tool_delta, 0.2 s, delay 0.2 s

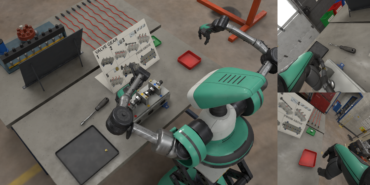R 363 1153 1265, 1 100 0, -43 1 90, 22, tips 15 21 124, 16 72 125, 6 44 74, -10 40 66, -21 39 60. L -100 1251 890, 1 100 1, 90 -1 43, 0, tips 17 -35 106, 20 -56 108, 7 -45 63, -10 -43 56, -22 -42 51. Base. Camera 1404, -1 80 61, 100 2 0

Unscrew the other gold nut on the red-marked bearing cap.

R499500500500500500500t500500500i500500500m500500500r500500500l500500500 L500504500502500416501t500501500i500499500m500500500r500500500l500500500 B500500500
